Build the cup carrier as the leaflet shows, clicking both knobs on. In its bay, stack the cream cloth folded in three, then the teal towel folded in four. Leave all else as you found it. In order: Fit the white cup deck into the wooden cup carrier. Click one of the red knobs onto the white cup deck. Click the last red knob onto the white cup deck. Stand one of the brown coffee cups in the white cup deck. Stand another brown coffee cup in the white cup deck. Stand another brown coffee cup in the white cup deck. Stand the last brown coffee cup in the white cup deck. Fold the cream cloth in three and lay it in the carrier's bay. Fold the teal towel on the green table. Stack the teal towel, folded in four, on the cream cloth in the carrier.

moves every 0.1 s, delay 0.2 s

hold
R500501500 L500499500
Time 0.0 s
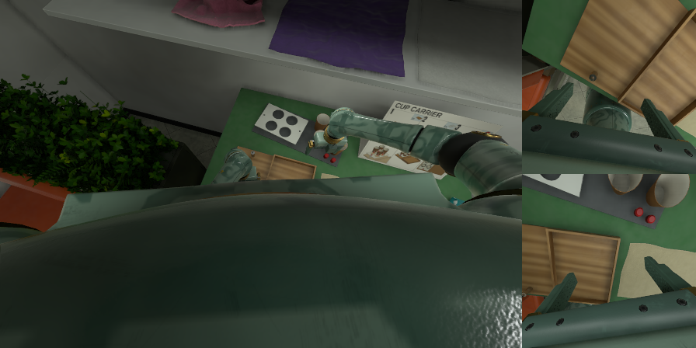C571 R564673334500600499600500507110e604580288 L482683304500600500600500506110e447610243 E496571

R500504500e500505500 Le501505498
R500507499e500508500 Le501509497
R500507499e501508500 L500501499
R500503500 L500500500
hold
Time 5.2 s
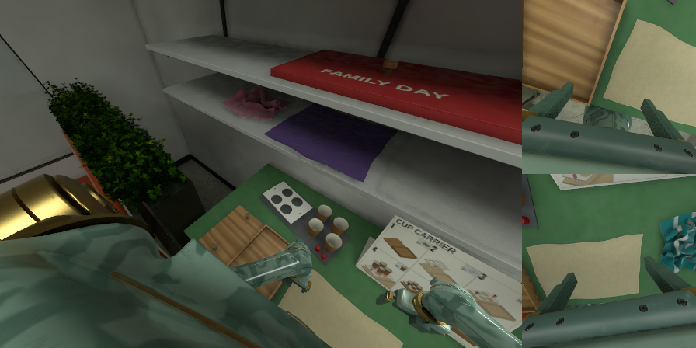C546 R610680267500600500583500444110e611587209 L526688294500600500582500443110e456617272 E534546

B495461482
B495464483
B496467485
B496471486
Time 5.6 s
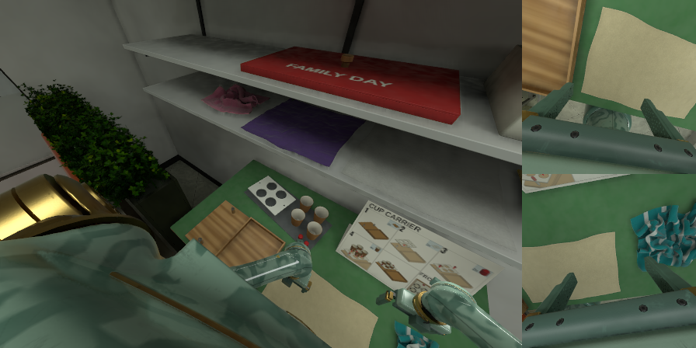C546 R610680267500600500583500444110e611587208 L526688294500600500582500443110e457617272 E534546

B497475488
B497479490
B498484493
B499488495
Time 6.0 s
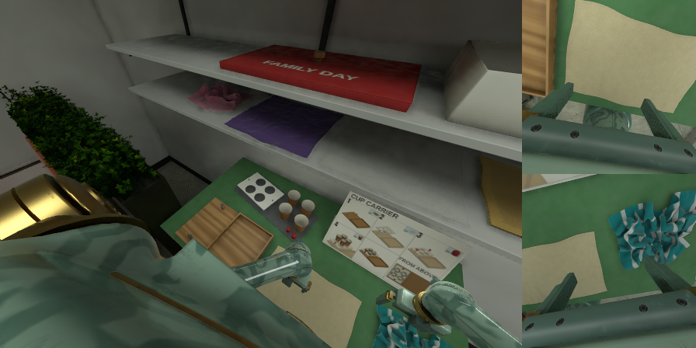C546 R610680267500600500583500444110e611587207 L526688294500600500582500443110e457617272 E534546

B499492496
hold
hold
hold
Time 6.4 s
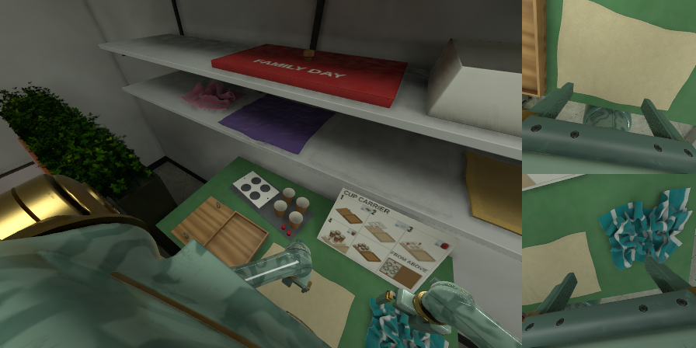C546 R610680267500600499583500444110e612587206 L526688294500600500582500443110e458617271 E534546

hold
hold
hold
hold
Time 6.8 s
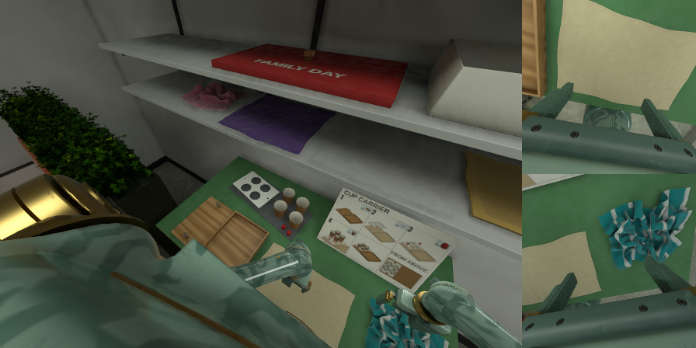C546 R610680267500600499583500444110e613587206 L526688294500600500582500443110e459617271 E534546

L502500500500501499500
L506500501500503498500e500499508
L512499501500506496500e500499517
L517500501499508494500e500497525
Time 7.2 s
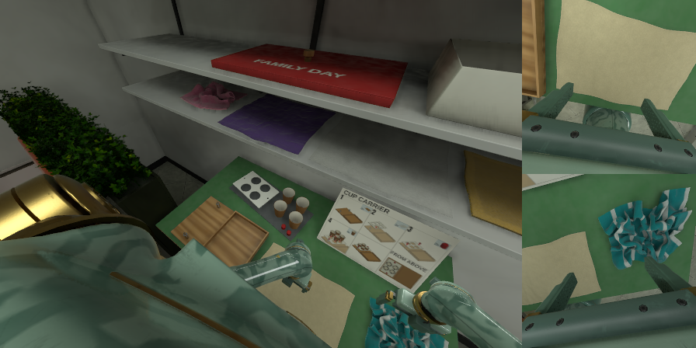C546 R610680267500600499583500444110e613587206 L527688294501600500582499442110e459617271 E534546

L518502502498510493500e500495533
L515504504498512493500e499492540
L507507509497512494500e498489546
L496511516497511496500e497484550
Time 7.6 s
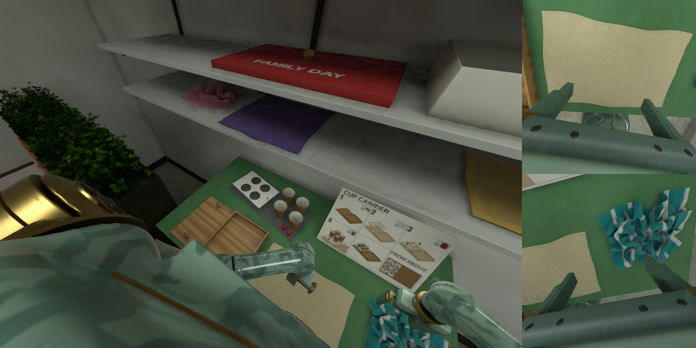C546 R610680267500600499583500444110e612587206 L534688294509600498573492432110e459616281 E534546

L484514525497509499500e495479553
L472515537498505501500e493474554
L462514550499500502500e491469552
L454511561500496503500e489466549
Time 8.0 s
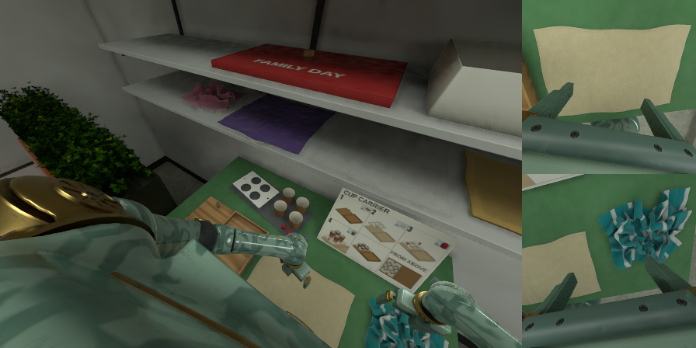C546 R610680267500600499583500444110e613587206 L531693302512599493562487423110e458610300 E534546

L448506570502493504500e487464544
L446499574503490503500e486465538
L448493574505488502500e485466531
L451490568506487502500e486469525
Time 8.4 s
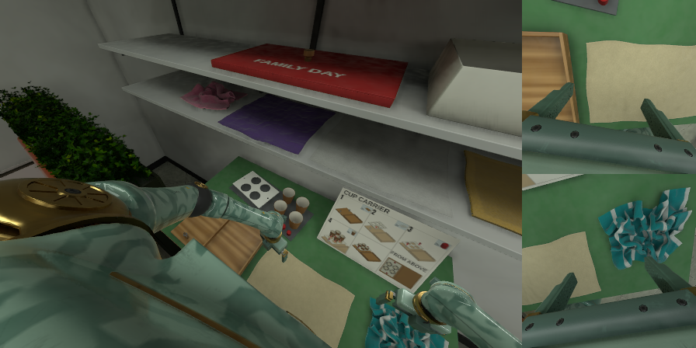C546 R610680267500600499583500444110e613587206 L511698328508600496567491427110e454596320 E534546

L456488559506488501500e488474520
L465487548505490501500e490479514
L475489534504493500500e493485509
L486494518503496500500e496492505
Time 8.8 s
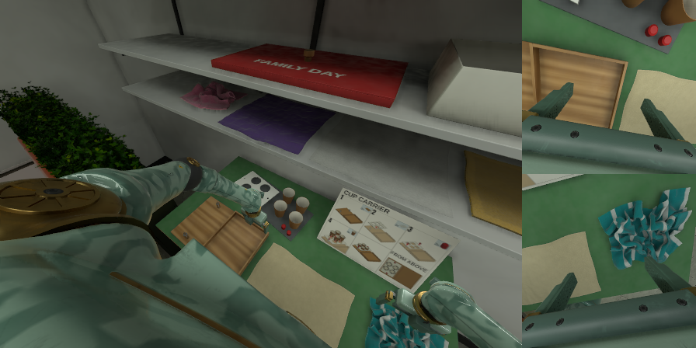C546 R610680267500600499583500444110e613587206 L491694355506600505580498439110e448584331 E534546

L494498506
hold
L500499500
hold
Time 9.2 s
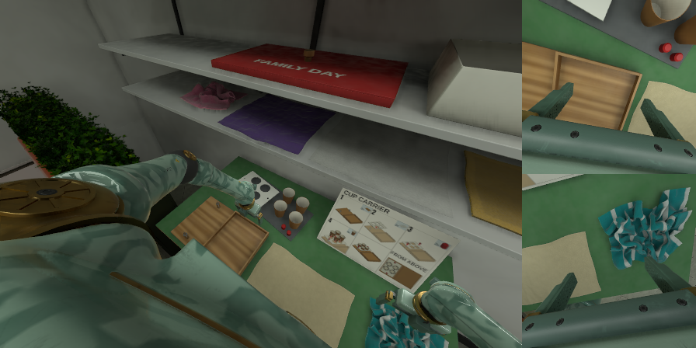C546 R610680267500600499583500444110e613587206 L486692362506599508583500444110e445579334 E534546

hold
R500503500e497507498 Le499500502
R500508500e495515496 L501499499e496501504
R499513499e495521495 Le493503505
R499515499e495523495 Le491504506
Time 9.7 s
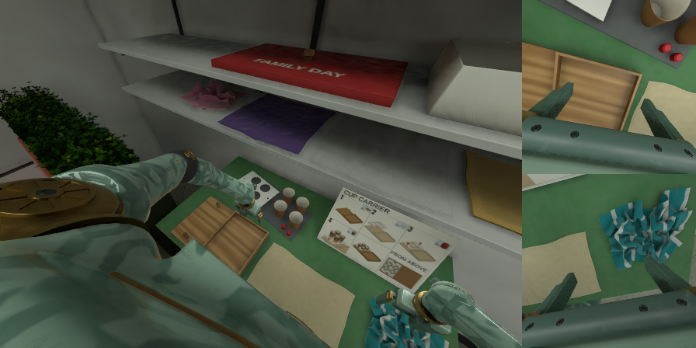C546 R610681267500600499583500444110e612587206 L486691362506599508582500443110e445578334 E534546

R500516500e495524496 Le491504506
R500515500e495522496 Le492505505
R500512500e495519497 L499500500e493504504
R500508500e495514497 Le496503502
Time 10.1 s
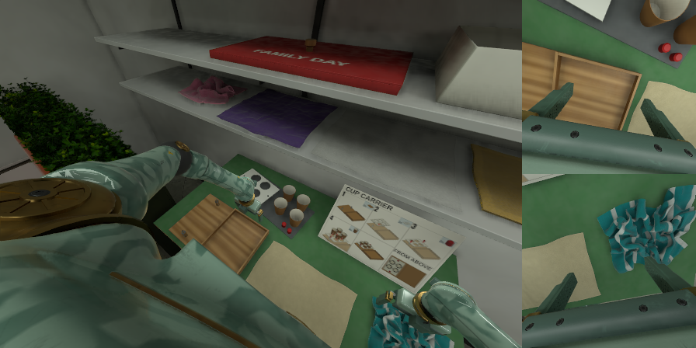C546 R610680267500600499583500444110e610589204 L486684362506599509583500444110e442573336 E534546

Re496509497
hold
hold
hold
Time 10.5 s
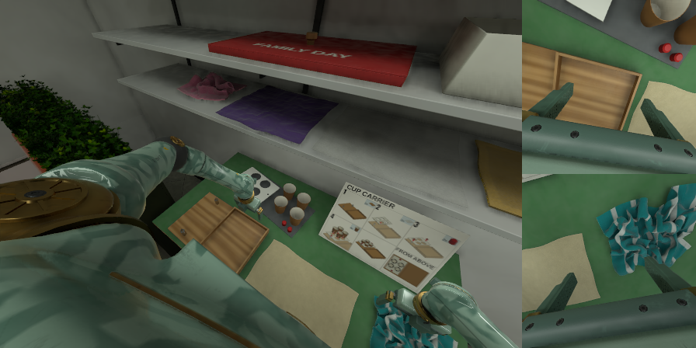C546 R610680267500600499583500444110e608592202 L486681362506599509583500444110e440571337 E534546

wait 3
Re501502499 Le499501501
L500499500
Re503504498 L500499500e497502502
Re504504497 Le496502502
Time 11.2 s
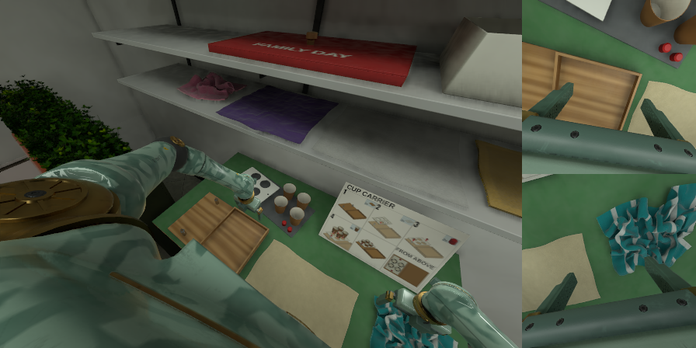C546 R610680267500600499583500444110e608593202 L486681362506599508583500444110e440571337 E534546

Re504506497 Le495504502
R500498500e504506497 Le495503502
Re504506497 Le495504502
Re504507497 Le495504502
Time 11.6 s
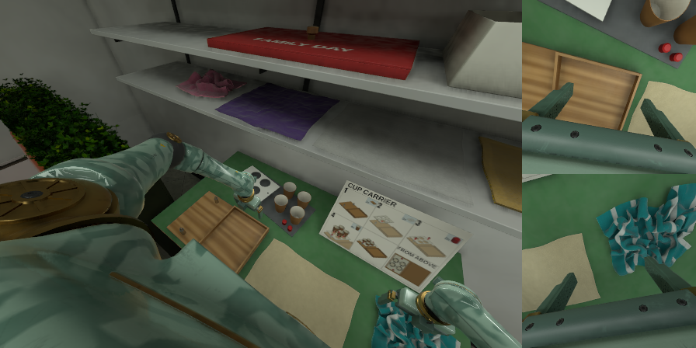C546 R610677266500600499583500444110e609591201 L486678362506599509583500444110e438569338 E534546

Re505508497 L500499500e494504502
Re505509497 Le494505502
Re506509497 Le493506502
Re506509497 Le493506502
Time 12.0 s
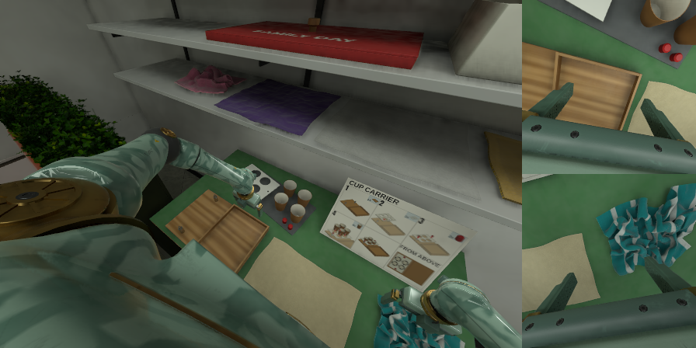C546 R610672266500600500583500444110e611589200 L486673361506599509583500444110e436566339 E534546

Re506510497 Le493507502
Re506510497 Le492507502
Re507511497 Le492508502
Re507512497 L500499499e492509502
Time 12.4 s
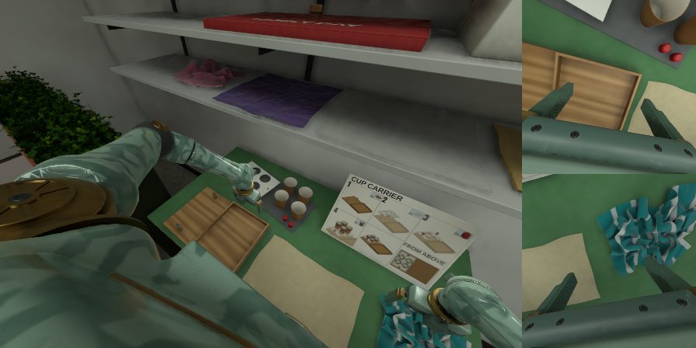C546 R609665266500600500583500444110e613587198 L486666361506599509583500444110e432562339 E534546

Re507512497 Le492509501
Re507512498 Le492510501
Re507512498 Le492511501
Re507512498 Le492511501
